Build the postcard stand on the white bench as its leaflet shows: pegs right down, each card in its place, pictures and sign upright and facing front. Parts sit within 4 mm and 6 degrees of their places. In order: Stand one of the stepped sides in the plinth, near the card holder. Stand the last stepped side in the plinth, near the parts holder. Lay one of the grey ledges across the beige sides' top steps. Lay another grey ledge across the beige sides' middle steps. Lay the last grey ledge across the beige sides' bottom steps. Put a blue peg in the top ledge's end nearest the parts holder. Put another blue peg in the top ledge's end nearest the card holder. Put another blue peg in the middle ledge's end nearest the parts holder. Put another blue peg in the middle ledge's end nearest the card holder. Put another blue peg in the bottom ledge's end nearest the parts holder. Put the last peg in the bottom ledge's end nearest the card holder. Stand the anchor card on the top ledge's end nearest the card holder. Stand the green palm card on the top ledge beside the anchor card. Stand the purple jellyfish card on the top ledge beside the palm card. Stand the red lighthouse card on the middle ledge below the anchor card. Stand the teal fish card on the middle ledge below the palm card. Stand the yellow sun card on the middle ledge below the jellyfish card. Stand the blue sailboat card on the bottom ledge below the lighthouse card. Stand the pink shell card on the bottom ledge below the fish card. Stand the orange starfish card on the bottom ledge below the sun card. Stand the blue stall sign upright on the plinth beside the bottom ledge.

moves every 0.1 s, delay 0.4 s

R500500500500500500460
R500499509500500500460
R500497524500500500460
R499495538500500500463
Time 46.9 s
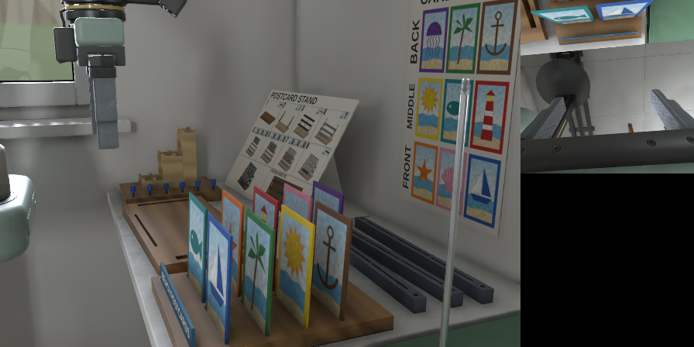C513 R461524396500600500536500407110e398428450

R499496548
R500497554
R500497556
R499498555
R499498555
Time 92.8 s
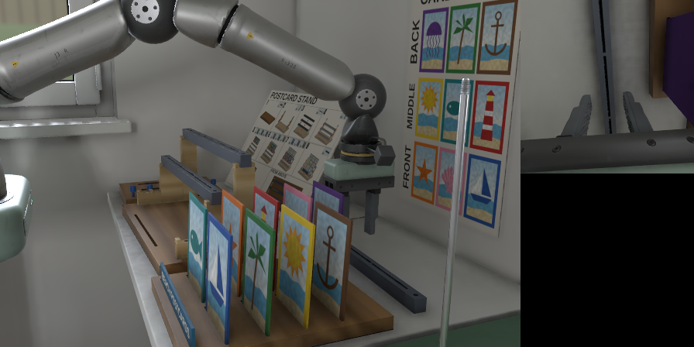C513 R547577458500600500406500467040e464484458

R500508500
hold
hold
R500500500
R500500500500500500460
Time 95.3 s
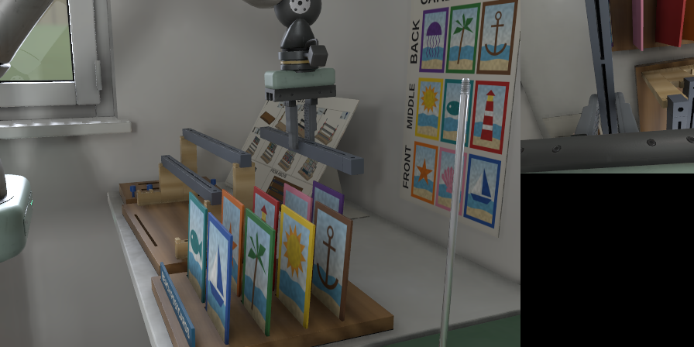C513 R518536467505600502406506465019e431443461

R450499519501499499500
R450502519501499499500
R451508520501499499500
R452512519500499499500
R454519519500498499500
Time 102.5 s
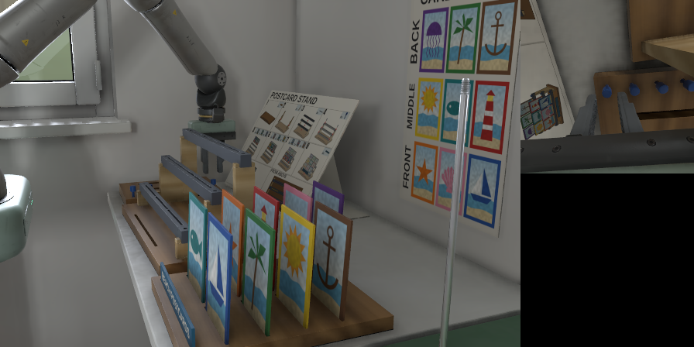C513 R475571563500600501407500464026e432457505

R500508500
hold
hold
hold
R500500500499500500474
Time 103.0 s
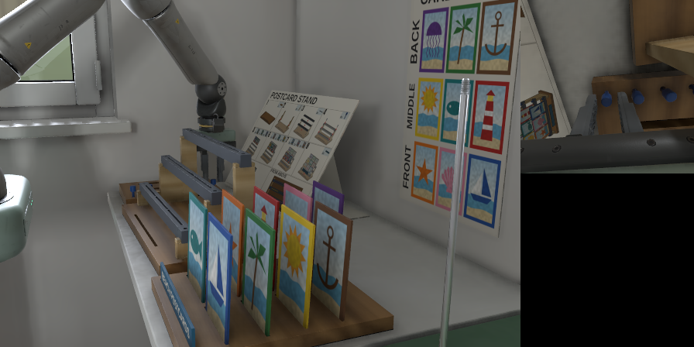C513 R475578563500600500407500464026e433460508

hold
R500500500
hold
R500494500
R500482500
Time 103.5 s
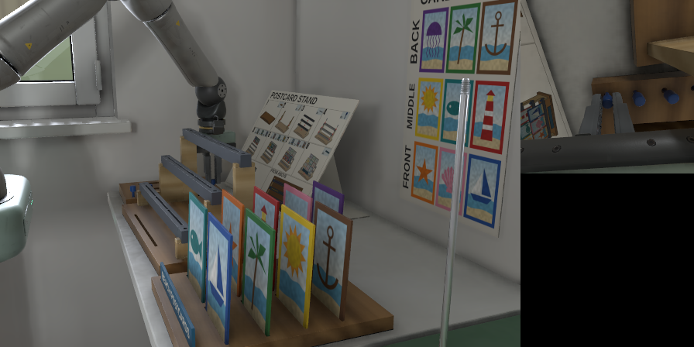C513 R475578563500600500407500464012e433460508

R500469498
R499459496
R498453493500499500500
R496450489500498500500e485476477
R495450484500498501500
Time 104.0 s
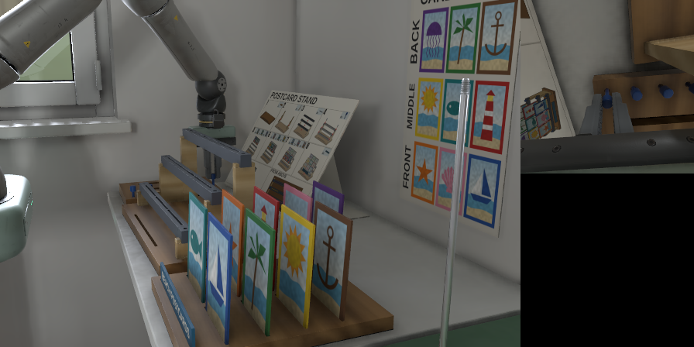C513 R475570562500600500407500464012e431456506

R494451480500498501500
R490454478
R487457475499499500500
R484465474499498500500
R481477477
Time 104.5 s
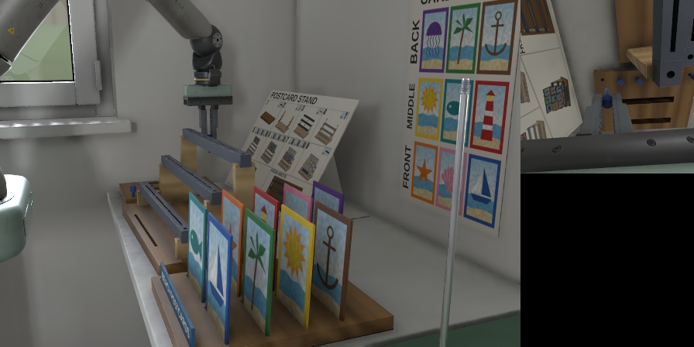C513 R473543555500600500408500461012e421443493

R484490484
R490502492
R496506497
R499504499
R500501500
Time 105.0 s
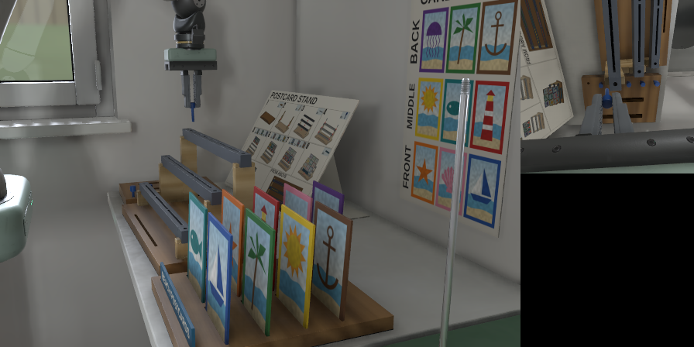C513 R464527543501600500409501460012e407433482

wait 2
R500501501
R499503501
R499505502
R500506501
R500506500
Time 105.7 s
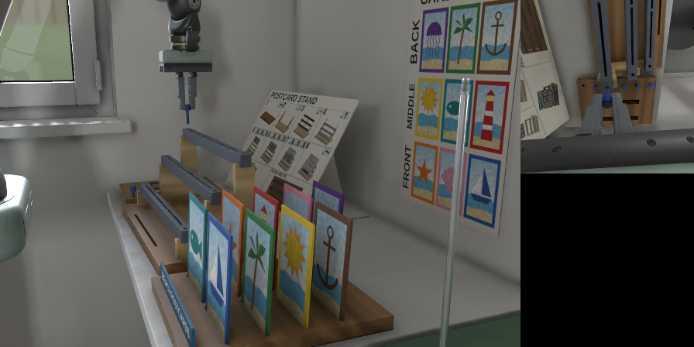C513 R463529542500600500409500460012e407433482

R500505500
R500505500
R500506500
R500506500
R500506500
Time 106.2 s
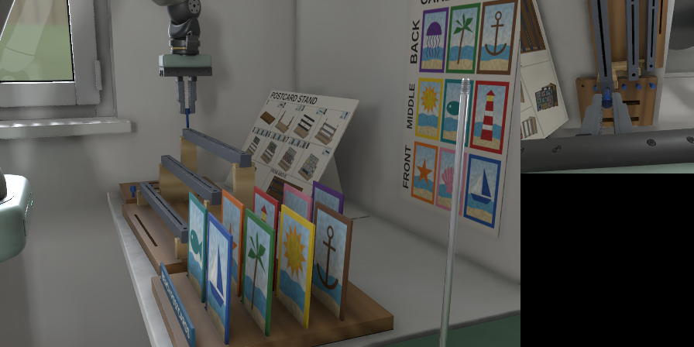C513 R463532542500600500409500460012e408433483

R500505499
R500505500
R500505500
R500505500
R500505500
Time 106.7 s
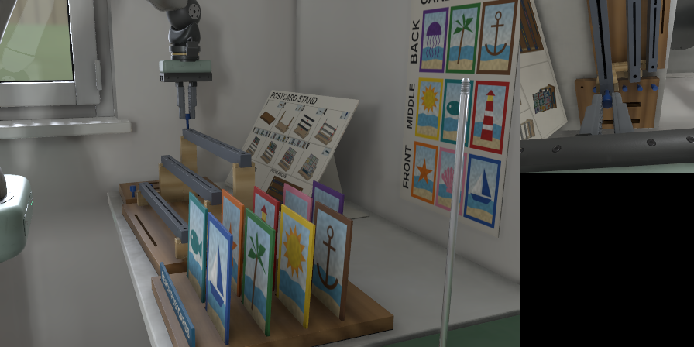C513 R463535542500600500409500460012e409434483

R500506500
R500506500
R500505500
R500505500
R500504500
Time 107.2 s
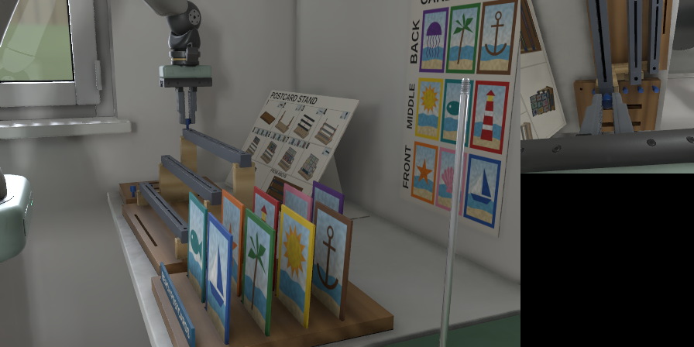C513 R463538542500600500409500460012e410434484

hold
hold
R500500500
hold
hold
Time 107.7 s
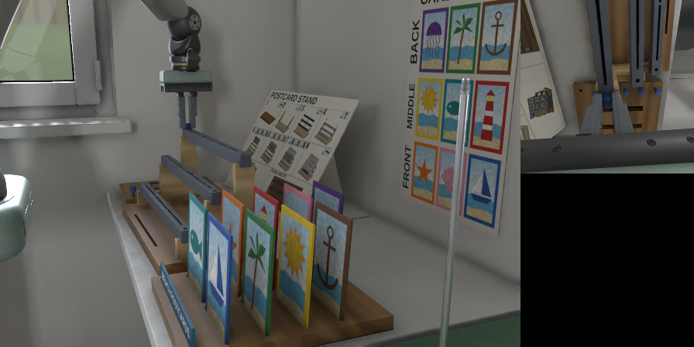C513 R463540542500600500409500460012e411435485

hold
R500500500500500500514
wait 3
R500498500
R500490501
R500485504
R501487513
R503495523
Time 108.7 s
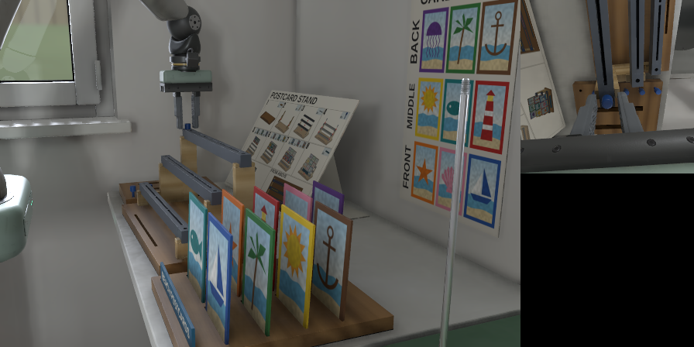C513 R463540542500600500409500460026e411435485

R505506532500501500500
R507517535500502500500
R508527530
R507534519500502500500
R504541508
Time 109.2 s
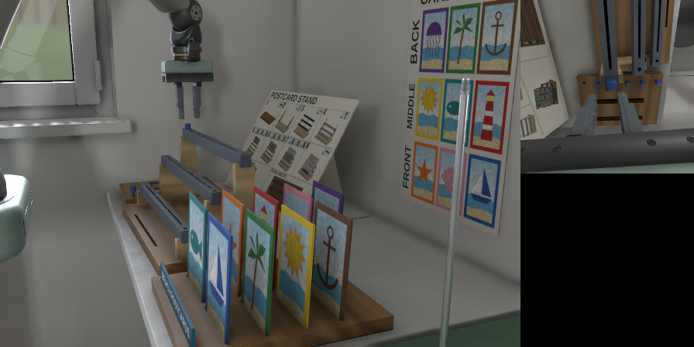C513 R464535550500600500408500460026e413437489

R501546500501502500500
R498546495
R497541494
R498531496500501499500e510510506
R499520498
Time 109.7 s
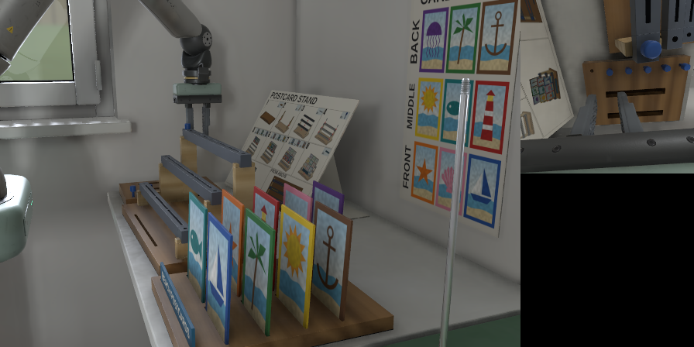C513 R467553561500600499407499463026e422447500

R499510499
hold
hold
R500507500
R500515500
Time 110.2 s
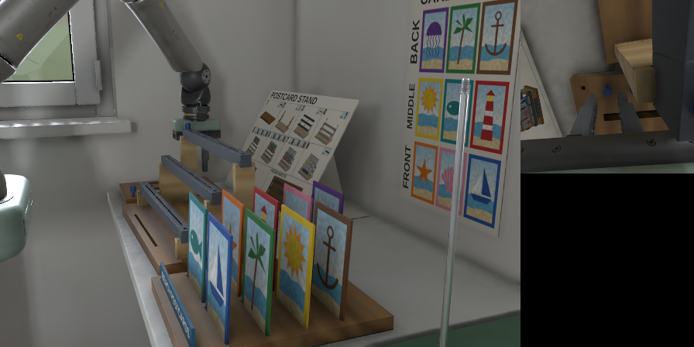C513 R466571559500600500406500465026e427452504

R501517500
R500513500
R500507501
R500502501
hold
